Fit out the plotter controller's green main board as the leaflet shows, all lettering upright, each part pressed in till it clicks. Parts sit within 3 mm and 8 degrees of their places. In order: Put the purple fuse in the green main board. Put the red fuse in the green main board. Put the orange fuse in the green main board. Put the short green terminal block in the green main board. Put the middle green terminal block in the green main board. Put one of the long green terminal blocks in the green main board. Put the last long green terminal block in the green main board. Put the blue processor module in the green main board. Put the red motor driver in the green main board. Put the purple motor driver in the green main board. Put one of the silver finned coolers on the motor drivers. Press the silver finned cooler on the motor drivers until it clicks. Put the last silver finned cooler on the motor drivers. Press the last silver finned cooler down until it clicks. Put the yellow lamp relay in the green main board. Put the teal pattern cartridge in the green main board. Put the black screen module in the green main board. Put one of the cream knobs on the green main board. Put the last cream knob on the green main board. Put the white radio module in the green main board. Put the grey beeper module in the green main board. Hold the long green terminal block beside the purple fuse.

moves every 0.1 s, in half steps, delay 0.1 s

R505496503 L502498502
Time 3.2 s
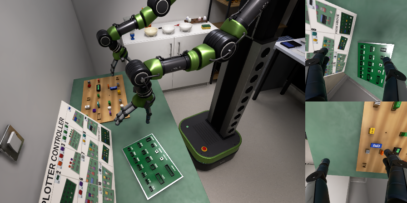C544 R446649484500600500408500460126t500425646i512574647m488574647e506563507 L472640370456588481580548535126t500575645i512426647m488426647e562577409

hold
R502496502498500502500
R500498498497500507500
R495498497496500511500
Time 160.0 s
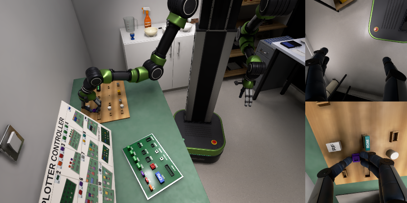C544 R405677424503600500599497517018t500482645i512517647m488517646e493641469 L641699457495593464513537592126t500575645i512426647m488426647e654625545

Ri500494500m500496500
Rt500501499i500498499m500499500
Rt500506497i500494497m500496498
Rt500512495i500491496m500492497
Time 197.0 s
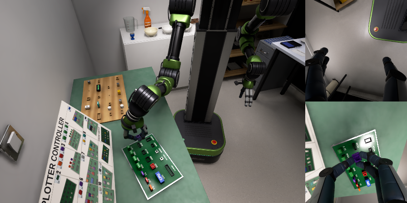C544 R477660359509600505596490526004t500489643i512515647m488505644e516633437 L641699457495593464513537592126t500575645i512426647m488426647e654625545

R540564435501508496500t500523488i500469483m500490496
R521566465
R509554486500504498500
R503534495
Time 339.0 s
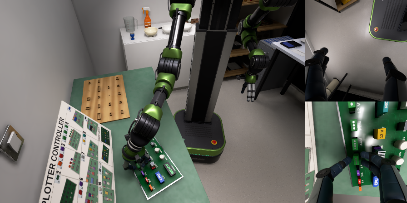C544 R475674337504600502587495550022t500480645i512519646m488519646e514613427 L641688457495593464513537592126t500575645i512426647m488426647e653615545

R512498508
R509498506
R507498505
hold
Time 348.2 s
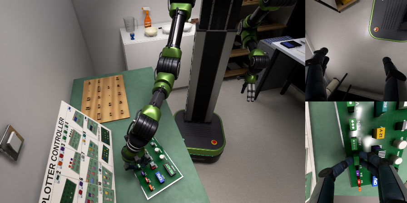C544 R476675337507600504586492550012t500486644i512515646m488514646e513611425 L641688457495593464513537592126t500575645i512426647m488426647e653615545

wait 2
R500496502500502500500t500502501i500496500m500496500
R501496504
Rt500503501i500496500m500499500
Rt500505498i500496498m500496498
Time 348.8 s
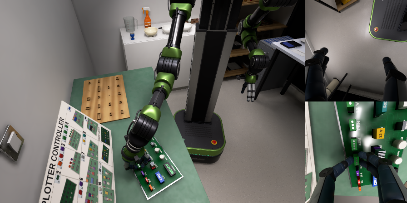C544 R476675337508600504587492549010t500486645i512513647m488513647e513611425 L641688457495593464513537592126t500575645i512426647m488426647e653615545

Rt500519490i500486493m500485493
Rt500530480i500476487m500475487
Rt500532478i500474486m500473486
Rt500530480i500473486
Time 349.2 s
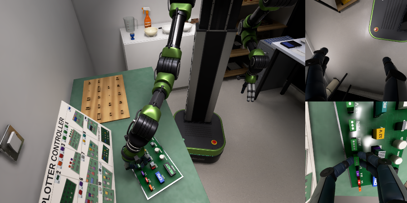C544 R476675337508600504587492549006t500489644i512512646m488512646e513612426 L641688457495593464513537592126t500575645i512426647m488426647e653615545

Rm500473486
hold
hold
hold
R502494502
R502492502
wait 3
R502496502
R503500504
R505506503500498502500
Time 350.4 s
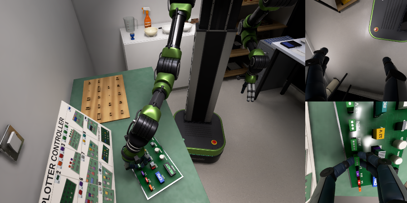C544 R476675337507600504587492549005t500490643i512512646m488512646e513612426 L641688457495593464513537592126t500575645i512426647m488426647e653615546

R505510505
R505514505
R505518505
hold
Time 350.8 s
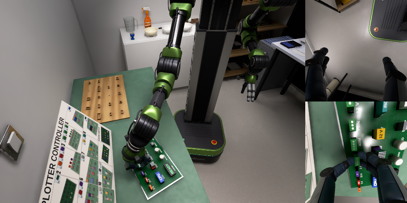C544 R476675337506600504587493549005t500490643i512512646m488512646e514612426 L641688457495593464513537592126t500575645i512426647m488426647e653615545

hold
Rt500528482i500472485
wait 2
R505502505t500521489i500480491m500480491
R505490505t500506497i500494498m500494498
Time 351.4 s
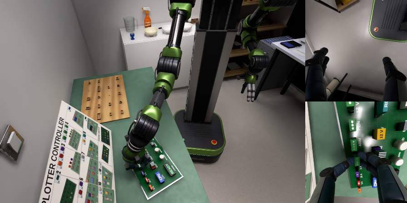C544 R476675337506600504587493550005t500490643i512512646m488512646e514611425 L641688457495593464513537592126t500575645i512426647m488426647e653615545

R503488505t500499500i500501500m500501500
Rt500499500i500502500m500502500
Ri500502500m500502500
hold
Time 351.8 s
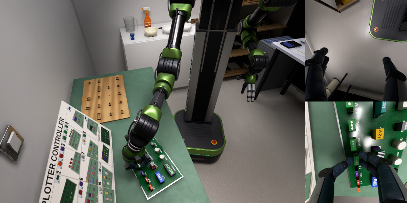C544 R476675337507600504586492550010t500486644i512514646m488514646e514612426 L641688457495593464513536592126t500575645i512426647m488426647e653615545

R503496504
Rt500502499
R502490502
R502476502
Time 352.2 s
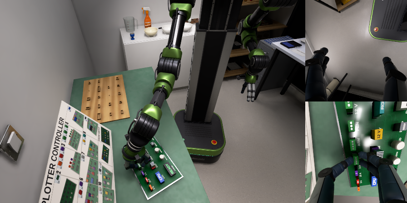C544 R476674337507600504587492550011t500486644i512514646m488514646e514612426 L641688457495593464513537592126t500575645i512426647m488426647e653615545

R502456508t500503498
R503438514498500500500
R501426535498500502500t500491501i500509500m500509500
R500420561497500505500t500479502i500518500m500518500
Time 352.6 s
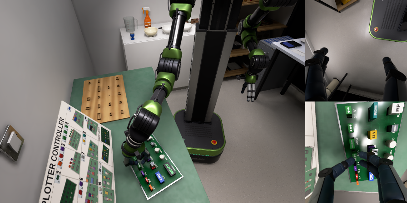C544 R477667338506600504587493550009t500488642i512515646m488515646e514613427 L641688457495593464513537592126t500575645i512426647m488426647e653615545

R499412584t500471503i500525500m500525501
R501400594497500505500t500477502i500521500m500521501
R501398596497500507500t500486501
R501412594
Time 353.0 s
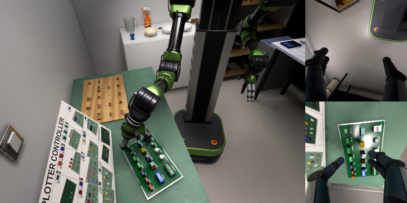C544 R476653350504600501587496550062t500460645i512539647m488539647e516621435 L641688457495593464513537592126t500575645i512426647m488426647e653615545

R501440586499500504500
R500472571499500504500
R501494553t500499500i500501500
Rm500501500
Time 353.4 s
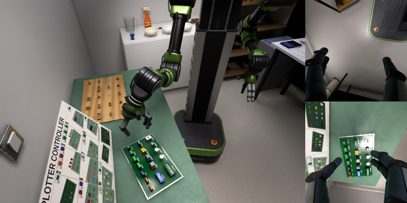C544 R476644363501600499587500550069t500457646i512542646m488542647e517627443 L641688457495593464513537592126t500575645i512426647m488426647e653615545

hold
R499500506
hold
hold
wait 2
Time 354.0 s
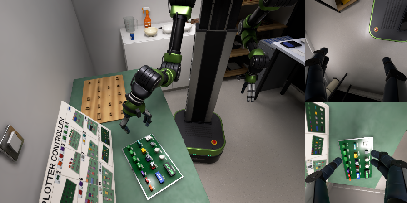C544 R476644366500600500587500550070t500456646i512543646m488543647e518629446 L641688457495593464513537592126t500575645i512426647m488426647e653615545

R500500502
hold
hold
hold
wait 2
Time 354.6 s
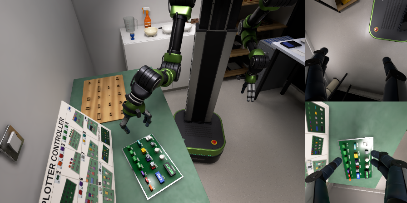C544 R476645366500600500587500550070t500456646i512543646m488543647e518629446 L641688457495593464513537592126t500575645i512426647m488426647e653615545

hold
hold
hold
hold
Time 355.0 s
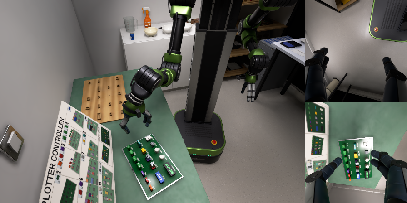C544 R476645366500600500587500550070t500456646i512543646m488543647e518629446 L641688457495593464513537592126t500575645i512426647m488426647e653615545

done
